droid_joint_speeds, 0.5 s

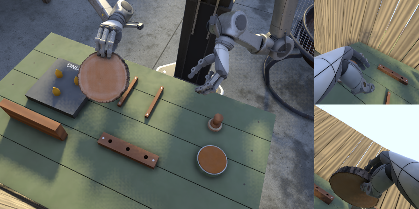R joints 21 63 -71 119 -72 -61 122, 537 -205 196, 85 18 -49, 48 11 87, 21, tips 15 30 132, 26 67 135, 5 67 134, -11 66 131. L joints 1 21 -46 136 -29 -80 110, 495 110 175, 55 -54 -64, -71 -70 -1, 50, tips 13 -17 134, 26 -83 135, 7 -84 135, -11 -43 72. Torso joints 790. Base. Camera 999 162 791, -50 -18 -85, -41 91 4

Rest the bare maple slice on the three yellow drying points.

[-0.10, 0.28, 0.14, -0.18, 0.03, -0.08, 0.35, 0.95, 0.000, -0.002, 0.000, -0.001, -0.005, -0.004, 0.000, 0.000, 0.000, -0.001, 0.002, 0.000, 0.00, 0.00, 0.00, 0.00, 0.00, 0.00, 0.00, 0.52, 0.000, 0.000, 0.000, 0.000, 0.000, 0.000, 0.000, 0.000, 0.000, 0.000, 0.000, 0.000, 0.001, 0.000, 0.000, 0.000]
